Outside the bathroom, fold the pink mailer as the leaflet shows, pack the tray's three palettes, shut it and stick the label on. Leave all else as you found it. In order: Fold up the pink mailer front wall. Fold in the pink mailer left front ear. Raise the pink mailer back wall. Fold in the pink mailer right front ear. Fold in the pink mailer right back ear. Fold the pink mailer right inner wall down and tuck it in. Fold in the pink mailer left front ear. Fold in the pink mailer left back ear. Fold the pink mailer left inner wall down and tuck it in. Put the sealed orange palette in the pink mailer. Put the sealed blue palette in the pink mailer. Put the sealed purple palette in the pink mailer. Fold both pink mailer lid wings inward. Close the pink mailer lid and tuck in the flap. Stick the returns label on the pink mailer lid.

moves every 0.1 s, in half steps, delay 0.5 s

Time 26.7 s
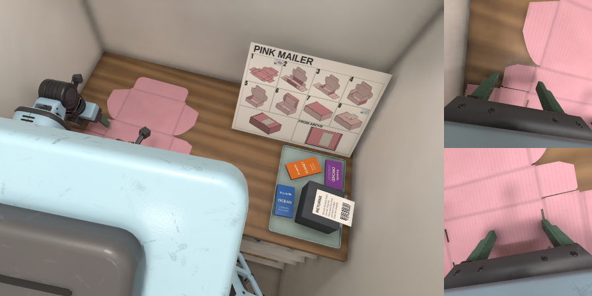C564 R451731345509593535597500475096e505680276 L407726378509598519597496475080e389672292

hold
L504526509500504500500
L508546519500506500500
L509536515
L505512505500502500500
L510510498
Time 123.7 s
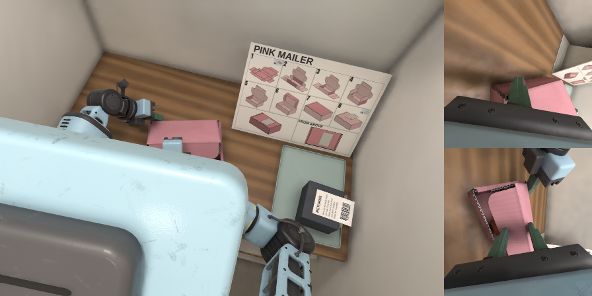C564 R479702344496571570496430571042e549681272 L462720379557578525582443489000e407670292

hold
hold
L500466502
L502432498
L505434473502498502500
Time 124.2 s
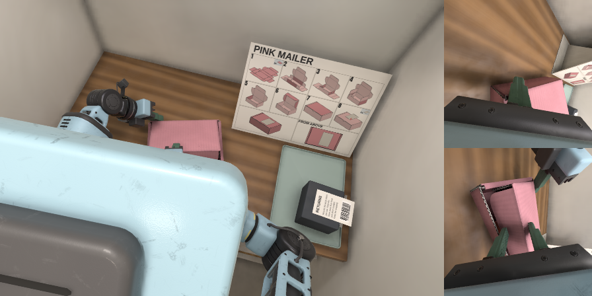C564 R479709343496566575496425566043e550684268 L462720379557578525582443489000e407670292

L509464441503498504500
L515480420503498504500
L517478415505498503500
L512496435
L506518466500500502500
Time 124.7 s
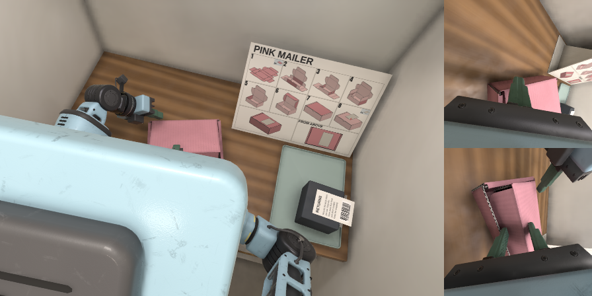C564 R479709343496566575496425566042e550684268 L463712379558578525582443489000e406671292

R500480480 L502524489
R501452453
R504454455 L501514494
R502480479 L500528490
L502538489
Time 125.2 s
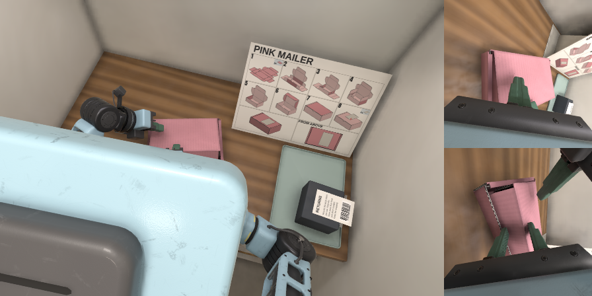C564 R479709343496566575497425566042e550684268 L466706360554579529584446489000e401686279

L501536494
R500498500 L501508496
L499474496
L500448500
L500442502
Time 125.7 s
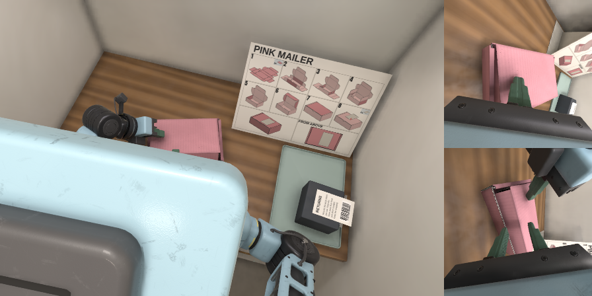C564 R479702336496566575497425566042e552684267 L466711359554579529584447489000e401688277

L500460500
L500482500
hold
hold
hold
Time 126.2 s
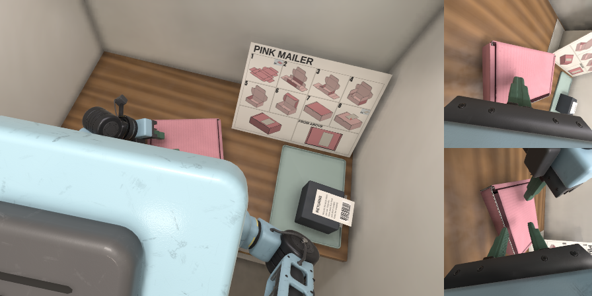C564 R479702336496566575497425566042e552684267 L466708358554579529584447489000e401687278

hold
hold
L500502500
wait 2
R528492529496500503460
R554486559491500506500
R562494578485498509500
R554508583481496510500
R549514588480498512500 L500502500
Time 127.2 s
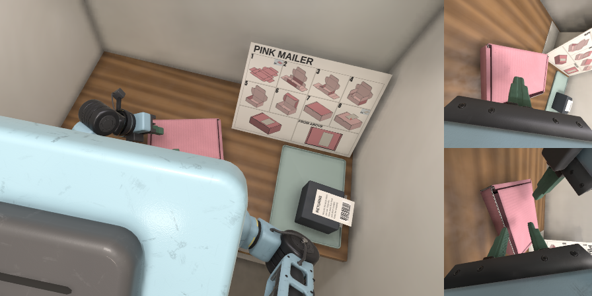C564 R479702336496566575496425566042e552684267 L466703358554579529584447489000e401686279

R547512589478498512500
R547512589478498512500
R547514589480498512500
R543522586482498512500
R534530581483498509500
